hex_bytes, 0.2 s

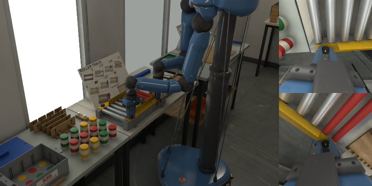R 134 1002 1838, 0 100 0, -27 0 96, 24. L -36 1001 1597, 0 100 0, 78 0 63, 23. Base. Camera 1081, 1 47 88, 100 -2 0

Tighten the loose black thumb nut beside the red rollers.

8008008007FE7FAD17DD38007FF8007E87FB87DDD0800800800
